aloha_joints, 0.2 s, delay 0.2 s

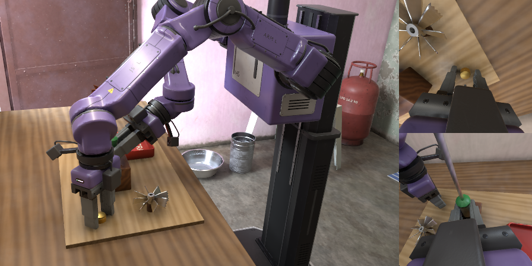R joints 113 -16 59 84 30 65 -88, 548 205 98, 82 28 -50, 33 -94 0, 21. L joints 124 -3 -18 74 38 -62 132, 594 337 23, 0 0 -100, 68 73 0, 42. Torso joints 657. Base. Camera 633 1028 521, -31 -86 -41, -95 31 5
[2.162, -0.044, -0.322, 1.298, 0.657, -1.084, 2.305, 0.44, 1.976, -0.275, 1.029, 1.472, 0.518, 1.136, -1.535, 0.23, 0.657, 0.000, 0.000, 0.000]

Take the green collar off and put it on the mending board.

[2.206, -0.047, -0.325, 1.306, 0.657, -1.128, 2.317, 0.44, 1.975, -0.275, 1.029, 1.472, 0.517, 1.135, -1.534, 0.00, 0.657, 0.000, 0.000, 0.000]
